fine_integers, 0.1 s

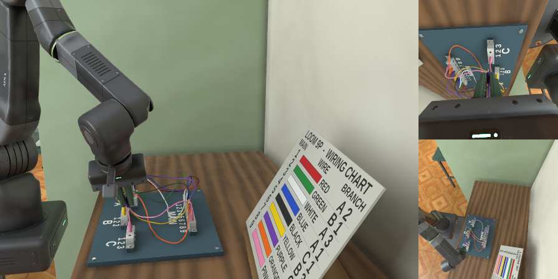R 369 -195 134, 10 50 -86, -99 1 -11, 7. Base. Camera 428 -1018 479, 15 96 -25, 99 -16 -1
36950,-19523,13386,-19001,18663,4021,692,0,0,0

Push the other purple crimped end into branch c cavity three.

36983,-19608,9691,-18827,18742,5231,46,-13,19,-4
